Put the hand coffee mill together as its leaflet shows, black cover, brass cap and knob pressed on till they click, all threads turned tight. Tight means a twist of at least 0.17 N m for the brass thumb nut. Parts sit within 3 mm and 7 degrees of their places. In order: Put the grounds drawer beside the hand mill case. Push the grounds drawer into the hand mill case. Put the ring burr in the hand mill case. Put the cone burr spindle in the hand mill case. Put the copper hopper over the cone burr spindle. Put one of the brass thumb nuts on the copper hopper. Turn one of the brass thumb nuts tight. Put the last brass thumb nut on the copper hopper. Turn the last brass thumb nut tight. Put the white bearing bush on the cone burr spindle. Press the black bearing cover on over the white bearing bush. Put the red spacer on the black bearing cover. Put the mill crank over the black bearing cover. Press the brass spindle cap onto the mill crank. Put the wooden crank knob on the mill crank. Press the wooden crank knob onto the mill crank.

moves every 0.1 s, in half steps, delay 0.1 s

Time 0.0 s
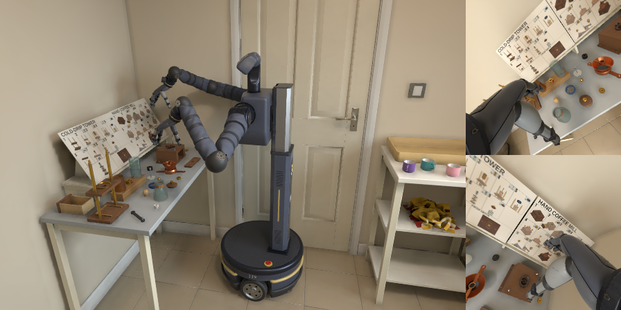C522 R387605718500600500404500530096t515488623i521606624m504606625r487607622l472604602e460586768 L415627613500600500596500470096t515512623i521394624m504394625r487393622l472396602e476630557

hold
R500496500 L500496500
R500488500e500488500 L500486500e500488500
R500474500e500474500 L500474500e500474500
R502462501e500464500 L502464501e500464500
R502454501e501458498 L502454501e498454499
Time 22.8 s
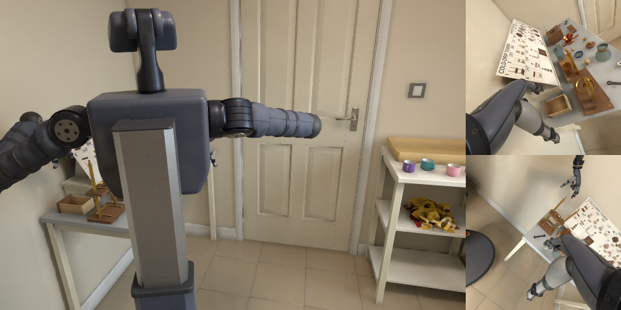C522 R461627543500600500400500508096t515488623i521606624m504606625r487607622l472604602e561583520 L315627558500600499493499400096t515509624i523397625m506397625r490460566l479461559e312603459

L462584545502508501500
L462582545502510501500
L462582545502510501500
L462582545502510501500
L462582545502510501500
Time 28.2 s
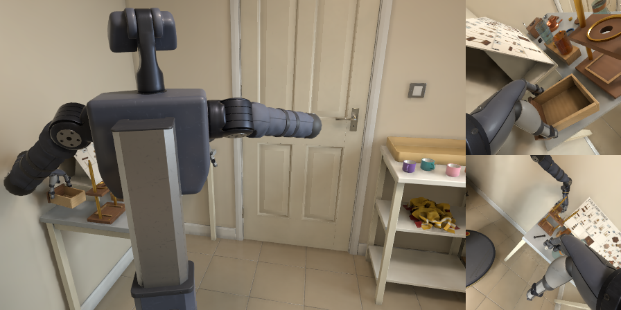C522 R460627543500600500400500508096t515488623i521606624m504606625r487607622l472604602e561583520 L296666572499600500464500407080t515502625i523405627m506409625r490458556l478458551e320612481

L509418423499526497500
L518414428498526499500
L528410436498526499500
L538408443499526497500
L544408449499526497500
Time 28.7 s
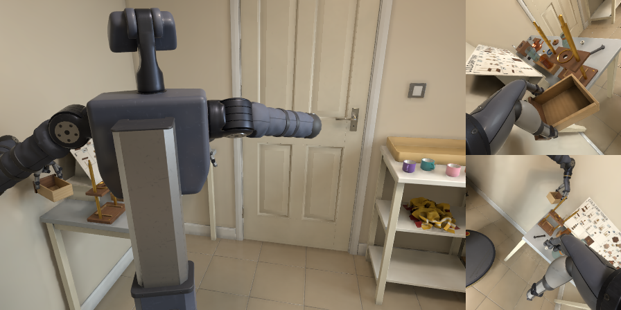C522 R460627543500600500400500508096t515488623i521606624m504606625r487607622l472604602e561583520 L300644552499600500443500418080t515502625i523405627m506409625r490457556l478458551e312603461

L547410450498524499500
L549410451498524499500
L548408453498526499500
L550408454498526499500t502464499i500511501
L554408459498526499500
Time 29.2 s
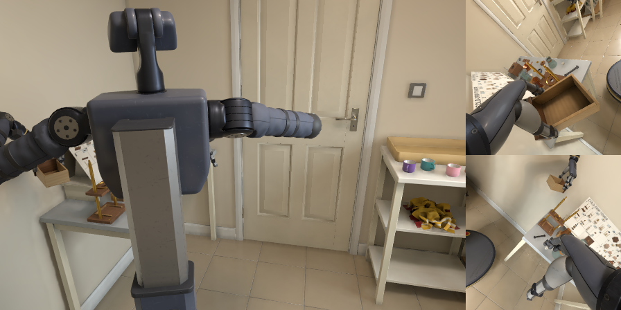C522 R461627543500600500400500508096t515488623i521606624m504606625r487607622l472604602e561583520 L312620539499600501426500433080t515502625i523405627m506409625r490457556l478458551e309597453

L561410467498526499500
L566412474498526499500
L574416485499524497500e479444518
L578418494499524497500
L583422502498526499500
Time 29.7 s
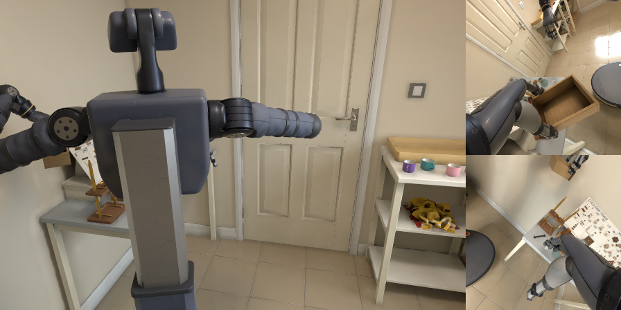C522 R460627543500600500400500508096t515488623i521606624m504606625r487607622l472604602e561583520 L329596531500600500412500452080t515502625i524405627m506409625r490457556l478458551e306588455

L583426506500524500500
L574434506501520498500
L561446505499518497500
L537468504
L512488502
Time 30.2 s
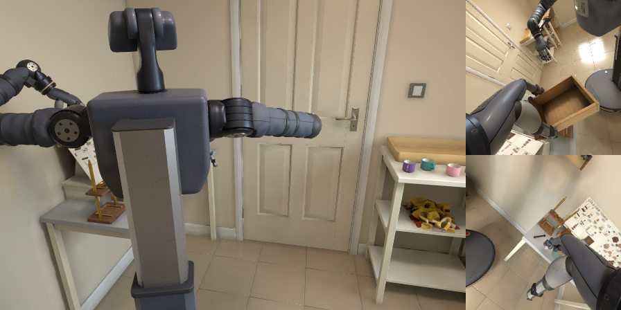C522 R461627543500600500400500508096t515488623i521606624m504606625r487607622l472604602e561583521 L349578532499600499404499472080t515502625i524405627m506409625r490457556l478458551e301558460

hold
L497498501501500498500
hold
B500500495
B500500487
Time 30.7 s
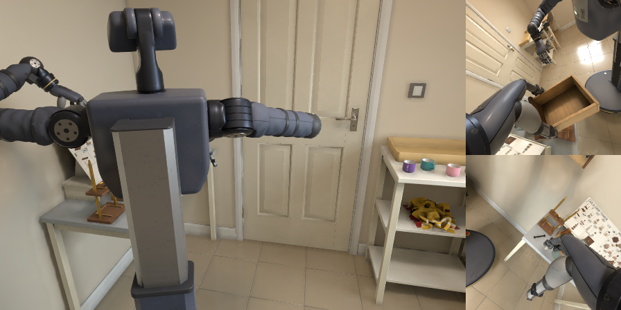C522 R460627543500600500400500508096t515488623i521606624m504606625r487607622l472604602e561583520 L351577532500600500404500473080t515502625i524405627m506409625r490457556l478458551e302556460

B500500478
L502500501 B500500469
Lt503464499i499510501 B500500461
R503500499 B500500453
B500500446
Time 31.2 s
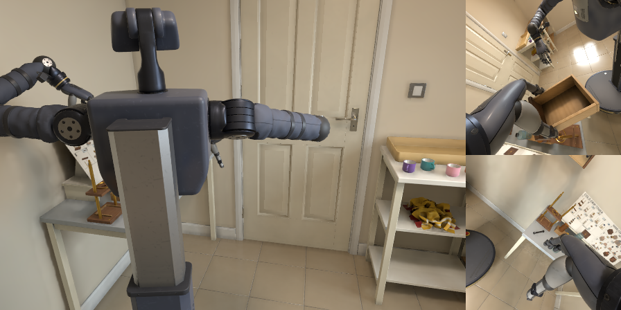C522 R469627541500600500402500517096t515488623i521606624m504606625r487607622l472604602e566583509 L359577540500600500402500482080t515502625i524405627m506409625r490457556l478458551e303556473

L502498501 B500500439
B500500433
L503500499 B500500429
R503500499 L503500499 B500500425
B500500422
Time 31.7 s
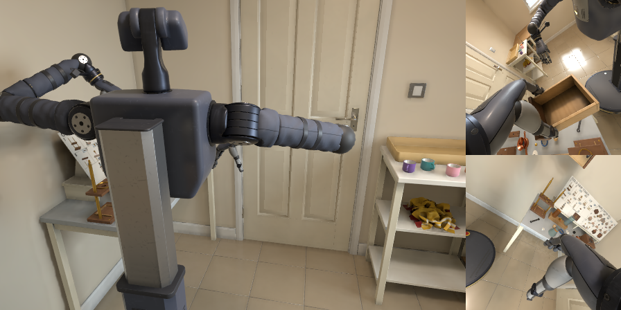C522 R489627532500600500408500540096t515488623i521606624m504606625r487607622l472604602e577583478 L382577557500600500400500505080t515502625i524404627m506409625r490457556l478458551e312555505

B500500419
B500500418
B500500418
B500500419
B499500421
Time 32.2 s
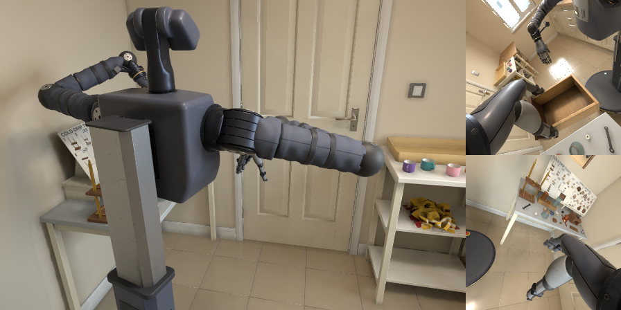C522 R512627513500600500425500566096t515488623i521606624m504606625r487607622l472604602e579583436 L417577570500600500406500535080t515502625i524404627m506409625r490457556l478458551e334555541

B499500425
B500500429
B500500433
B500500438
B500500445
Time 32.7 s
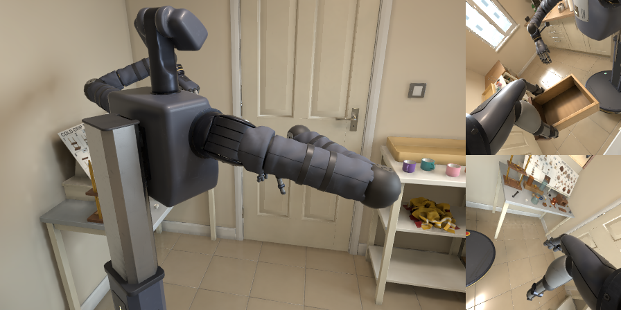C522 R526627491500600500446500584096t515488623i521606624m504606625r487607622l472604602e569583398 L451576572500600500420500560080t515502625i524404627m506409625r490457556l478458551e364555568

B500500453
B500500461
R497500501 L496498500 B500500469
B500500477
R499500502 B500500486
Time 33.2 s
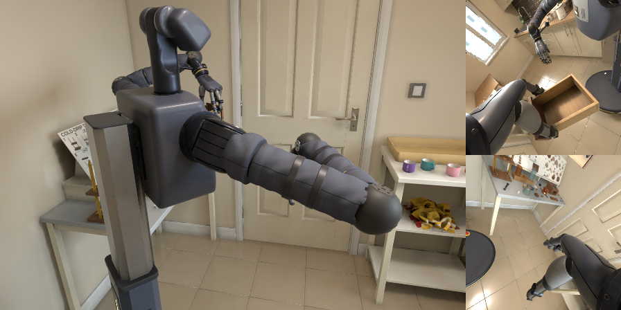C522 R532627476500600500461500592096t515488623i521606624m504606625r487607622l472604602e558583377 L472576569500600500431500573080t515502625i524404627m506409625r490457556l478458551e385555579

R499498502 L497500501
R499498502 B503500505
B509500513
B515500521
R504502505 B521500528
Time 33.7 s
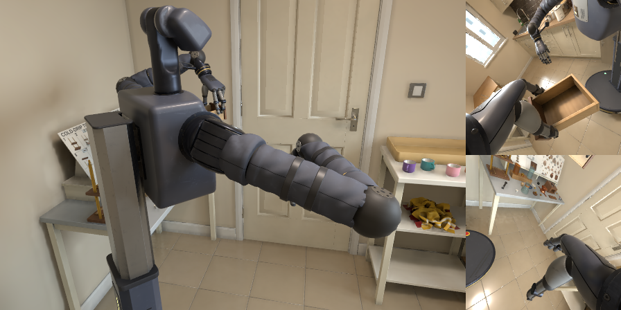C522 R533626476500600500462500593096t515488623i521606624m504606625r487607622l472604602e559583377 L473576569500600500432500573080t516502625i524404627m506409625r490457556l478458551e387556581

B527501536
L501500503 B532501544
B537502550
B542502555
B546502560
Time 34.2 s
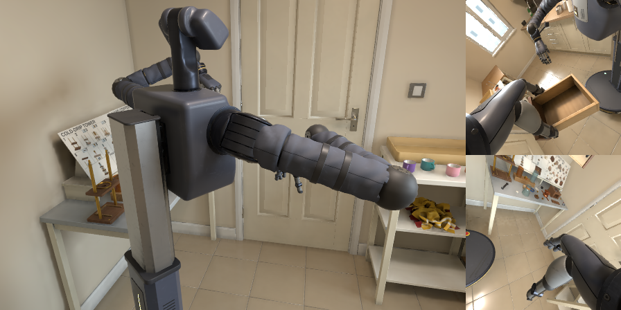C522 R541626498500600500449500586096t515488623i521606624m504606625r487607622l472604602e581583404 L469576582500600500422500563080t516502625i524404627m506409625r490457556l478458551e382556580

B550503565
L501500503 B554504571
R498500504 B557504574
B559504576
B561504579
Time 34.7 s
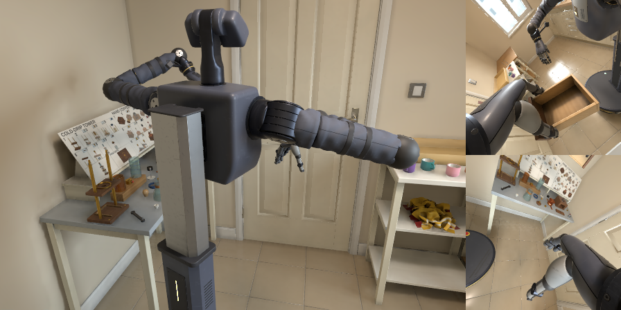C522 R548627540500600500429500570096t515488623i521606624m504606625r487607622l472604602e610583458 L457576602500600500409500541080t516502625i524404627m506409625r490457556l478458551e373556579

L497500501 B562505581
B563505583
B563505582
B563505580
B562505580
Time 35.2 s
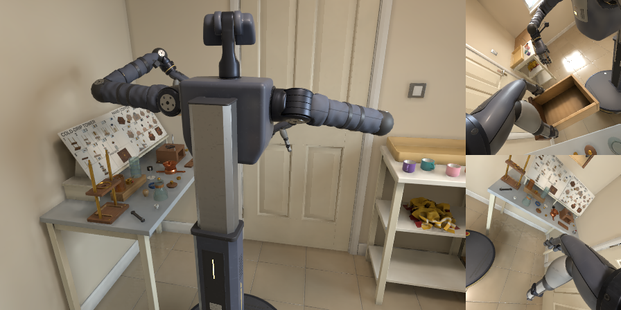C522 R541627590500600500411500545096t515488623i521606624m504606625r487607622l472604602e625583532 L435576621500600500401500511080t516502625i524404627m506409625r490457556l478458551e363557573

B560505578
B558505575
B556504571
B553504566
Lt501464499m500520498 B549503562
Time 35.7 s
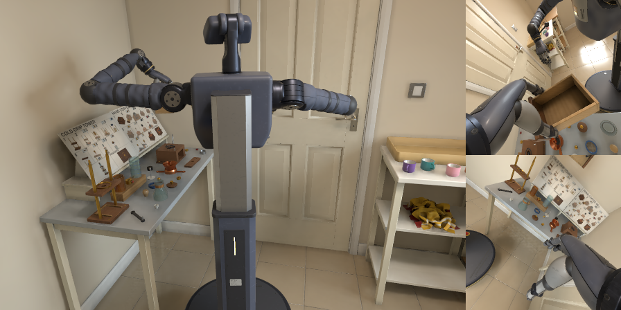C522 R521627635500600500401500517096t515488623i521606624m504606625r487607622l472604602e618583604 L410576633500600500402500481080t516502625i524404627m506409625r490457556l478458551e355557566

B545503557
B540503552
L502498496 B535502546
B530502537
B525502531
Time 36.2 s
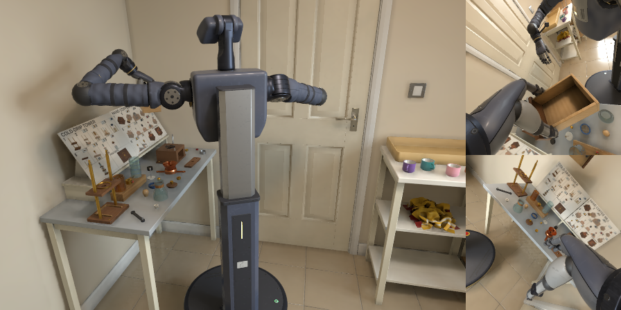C522 R498627662500600500400500496096t515488623i521606624m504606625r487607622l472604602e600583652 L390577637500600500408500461080t515502625i524404627m506409626r490457556l478458551e351556559

R504500497 B519501524
B513501515
R505498496 L504498497 B507501509
B504501502
B508501490
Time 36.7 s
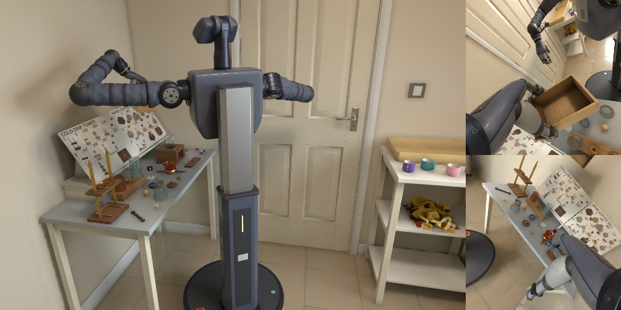C522 R488627671500600500401500488096t515488623i521606624m504606625r487607622l472604602e591583670 L383577638500600500411500454080t515502625i524404627m506409626r490457556l478458551e350556557

B518501475
L500502509 B530500458
B539499441
R502506513 L500502516 B545498429
B550497423
